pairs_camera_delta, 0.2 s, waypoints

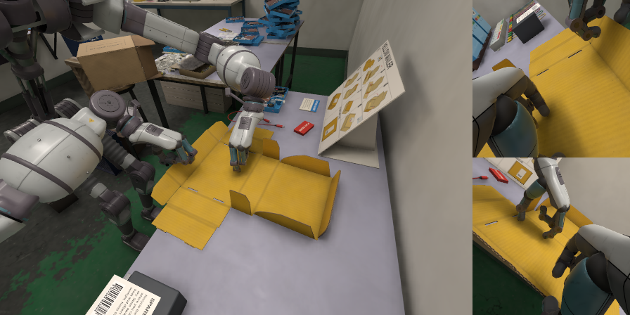R -180 22 688, 22 73 65, 95 0 -31, 19, tips 24 30 134, 26 84 135, 8 54 93. L 20 9 728, 6 72 69, 33 -67 67, 41, tips 22 -15 148, 21 -100 149, 9 -54 93. Base. Camera 533, -5 -72 -70

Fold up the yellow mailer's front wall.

R: position x=+31 y=+2 z=-22 rotation rx=+0.0 ry=+0.0 rz=+0.3 grip=-17 thumb thumb_x=+0 thumb_y=+6 thumb_z=-3 index index_x=+0 index_y=-1 index_z=+0 middle middle_x=+0 middle_y=+0 middle_z=+0 | L: position x=+0 y=+12 z=+15 rotation rx=+0.0 ry=-0.3 rz=+1.1 grip=+1 thumb thumb_x=+0 thumb_y=+2 thumb_z=+1 index index_x=+1 index_y=+2 index_z=+1 middle middle_x=+0 middle_y=+0 middle_z=+0 | base forward=+0 left=+0 turn_left=+0.0
